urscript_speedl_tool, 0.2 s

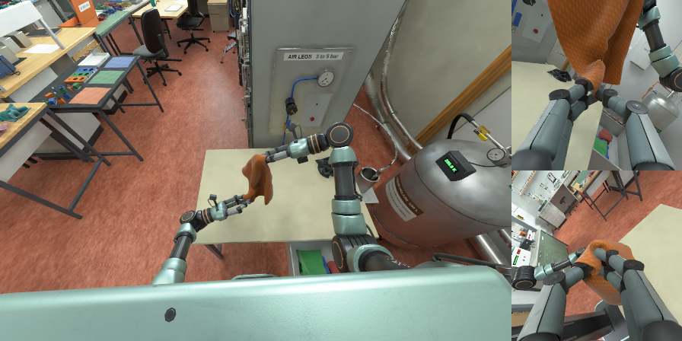R 34 468 376, -88 48 5, 34 55 76, 0, tips 0 -8 145, 12 4 148, -12 0 146. L -37 658 306, 94 -14 33, 22 -51 -83, 0, tips 0 6 146, 12 -3 147, -12 -2 147. Base. Head -3 55. Camera 1666, 0 82 57, 100 0 0

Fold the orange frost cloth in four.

speedl(in_tool([-0.012, 0.052, -0.017, 0.01, 0.00, -0.17]), a=5) # right
rq_move(255) # right
set_thumb([0.000, 0.000, 0.000]) # right
set_index([0.000, 0.000, 0.000]) # right
set_middle([0.000, 0.000, 0.000]) # right
speedl(in_tool([0.032, 0.013, -0.006, 0.05, -0.17, -0.68]), a=5) # left
rq_move(255) # left
set_thumb([0.000, 0.000, 0.000]) # left
set_index([0.000, 0.000, 0.000]) # left
set_middle([0.000, 0.000, 0.000]) # left
set_base([0.000, 0.000, 0.00])
set_head([0.00, 0.00])
